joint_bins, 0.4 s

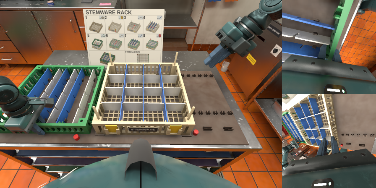R joints 106 54 -107 83 127 -74 23, 519 -245 213, 1 50 -86, -1 -86 -50, 15. L joints 93 78 -115 116 81 -70 -51, 357 367 32, -1 0 -100, -100 1 1, 17. Torso joints 468. Base. Head 0 48. Camera 109 0 504, 67 0 -74, 0 -100 0

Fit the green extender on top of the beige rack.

128 128 128 128 128 128 128 34 142 136 143 136 142 103 124 0 128 128 128 128 128 128
